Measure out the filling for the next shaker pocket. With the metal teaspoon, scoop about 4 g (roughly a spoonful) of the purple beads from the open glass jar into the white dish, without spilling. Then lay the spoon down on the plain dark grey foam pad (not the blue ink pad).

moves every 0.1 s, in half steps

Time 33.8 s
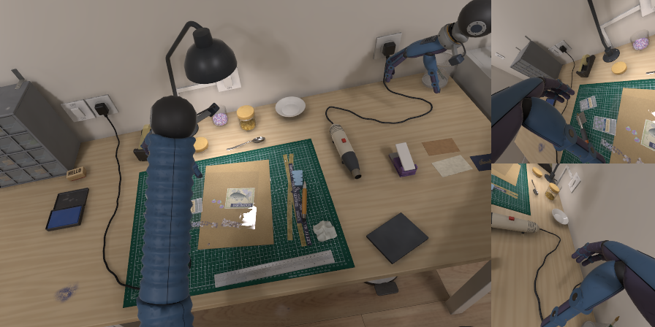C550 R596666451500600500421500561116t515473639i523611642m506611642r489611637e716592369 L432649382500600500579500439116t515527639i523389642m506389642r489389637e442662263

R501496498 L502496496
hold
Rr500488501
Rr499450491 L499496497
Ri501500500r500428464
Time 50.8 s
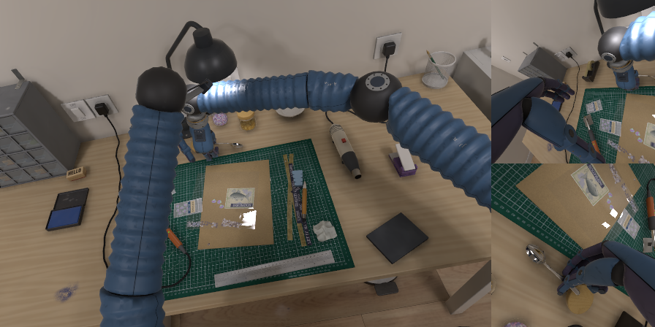C550 R438697441498582558492558419017t515525645i524558642m506557642r492532570e555628399 L432634382500600500579500439116t515527639i523389642m506389642r489388637e437638259

hold
Rt500501500i500498500m500498500
Rt500504500i500494500m500494500
hold
Rt500504500i499494500m500494500
Rt500503500i499494500m500494500
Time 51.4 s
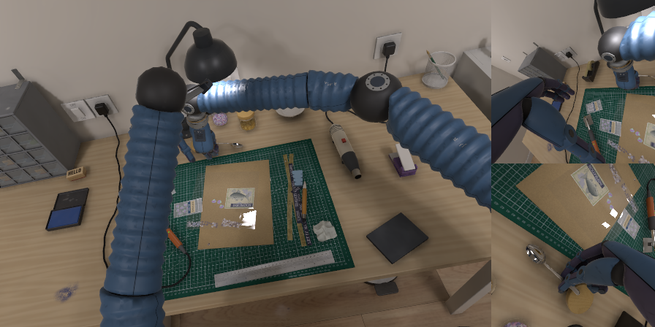C550 R438697441498582558492558419007t515529645i524551643m507551643r492532570e555628399 L432634382500600500579500439116t515527639i523389642m506389642r489388637e437638259

Rt500503499i500494499m500494499
Rt500499499m500496499
Rt500503500i500499499m500499499
Rt501508500i499498499m499498498r500501497
Rt501512500i498496498m499496497r500500496
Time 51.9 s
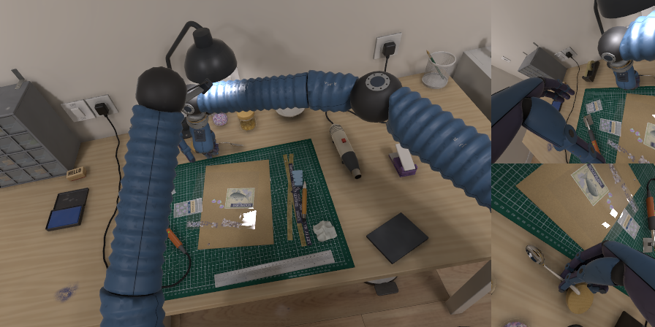C550 R438697441498582558492558419001t515531644i524547642m506547642r491532568e555628399 L432634382500600500579500439116t515527639i523389642m506389642r489388637e437638259

Rr500500496
Rt501511499i498494498m500494497r500501496
Rm500493497r500501496
Rr500501497
Rr500501497
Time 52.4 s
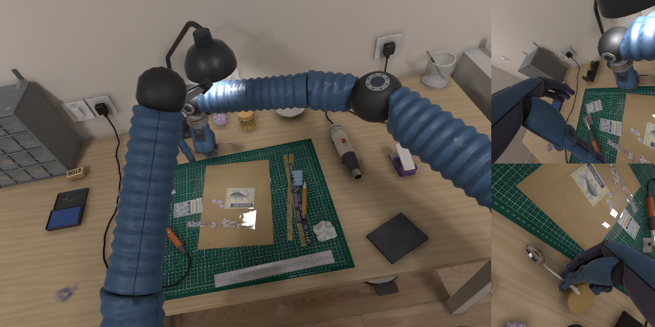C550 R438697441498582558492558419000t515532644i523546642m507546642r491533562e555628399 L432634382500600500579500439116t515527639i523389642m506389642r489388637e437638259

hold
R502494496504502502500m499495497r500501497
R504492497509504504500
R506488496517508511500r499501498
R508486497523512516500e531484515
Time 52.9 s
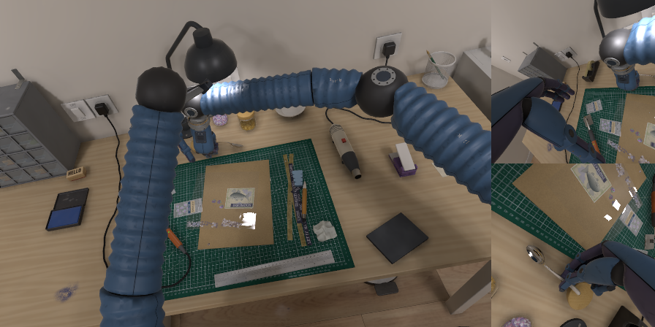C550 R438696442497577563488562423000t515532644i523546642m506546642r491535559e558626401 L432634382500600500579500439116t515527639i523389642m506389642r489388637e437638259

R509486495528512520500e534478517
R509484495530512521500e529478514
R508488493529514518500
R505490494531514515500
R504492493532514511500
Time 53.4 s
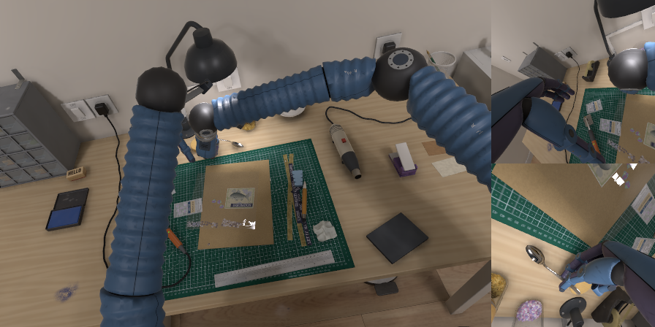C550 R440693442495554584466578447000t515532644i523546642m506546642r490535558e567619404 L432634382500600500579500439116t515527639i523389642m506389642r489388637e437638258

R503492490534516508500
R500494491531516504500
R499492493530514499500
R495486496523508494500e457494474
R494480495516498490500e466494479
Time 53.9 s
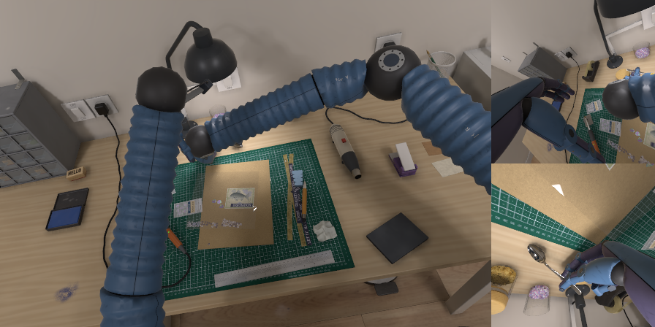C550 R440690442504532595462588472000t515532644i523547642m506546642r490535558e561614400 L432634382500600500579500439116t515527639i523389642m506389642r489388637e437638259

R494474495510488489500e484492488
R495470493504476491500
R495468493501470494500
R498468495503468495500
R497470496503466495500
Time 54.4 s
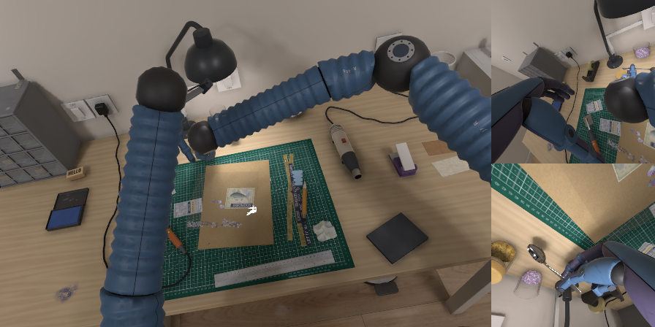C550 R438683441484528595475592468000t515532644i523547642m506546642r490535558e565610401 L432634382500600500579500439116t515527639i523389642m506389642r489388637e437638259

R496472498504466493500
R494474508504468493500e516498508
R489482523504468491500t500510499i499494497m500495498r500501499e508506506
R484486532505466489500e500512504
R484492537506466487500
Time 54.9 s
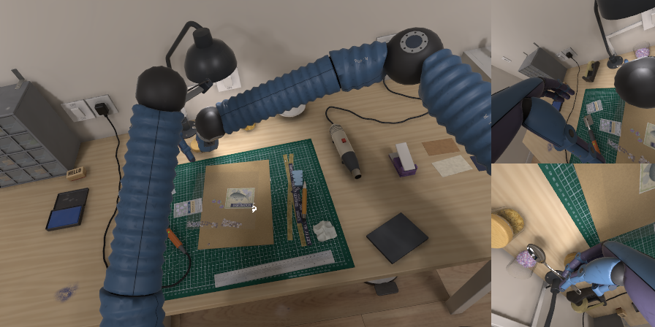C550 R433679445458527586493594467000t514532644i524546642m506546642r490536557e571608404 L432634382500600500579500439116t515527639i523389642m506389642r489388637e437638258

R485492540508466488500
R487488540508468488500
R490494539508468488500
R491506538506466487500
R494510535505470489500
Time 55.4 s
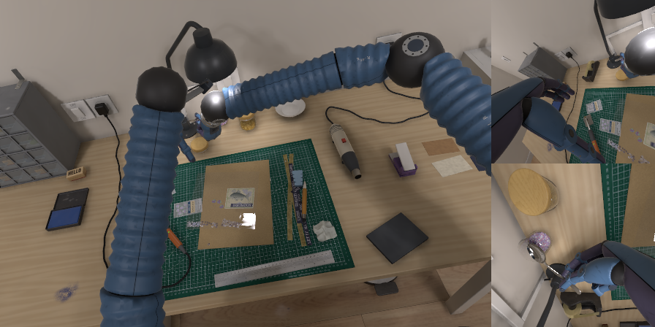C550 R429680456437529572513596474000t514532644i524547642m506546642r490536557e574612406 L432634382500600500579500439116t515527639i523389642m506389642r489388637e437638259

R498510528505476494500e494522504
R499502515504486495500e489514499
R500496504
R499496497500498500500
hold
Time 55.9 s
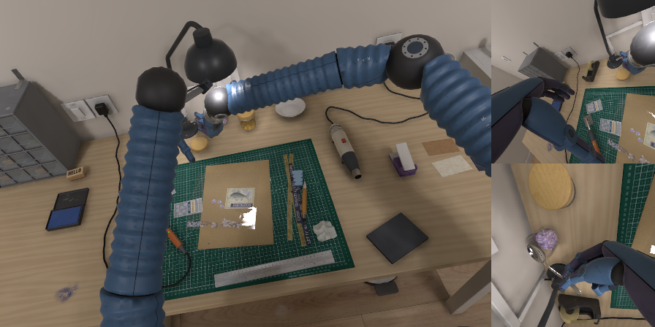C550 R428681459431529567518596477000t514532644i524547642m506546642r490536557e574614407 L432634382500600500579500439116t515527639i523389642m506389642r489388637e437639259

hold
hold
R502494496
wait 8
R496492498488498505500
R495488502477496515500
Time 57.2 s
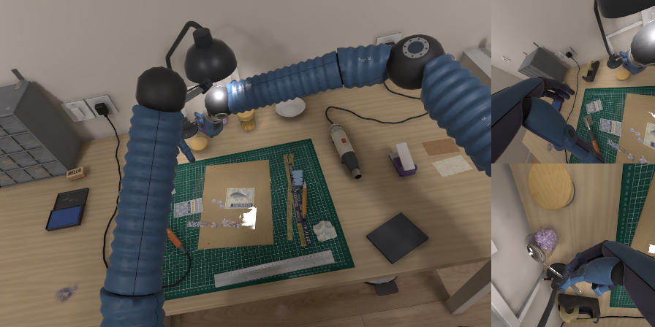C550 R428681459431530565517595474000t514532644i524547642m506546642r490536557e575615407 L432634382500600500579500439116t515527639i523389642m506389642r489388637e437639259

R500486504472498522500
R505488504471500524500
R505486503473500524500e523542516
R507486504473498524500e526542515
R508482506472498526500e526546515
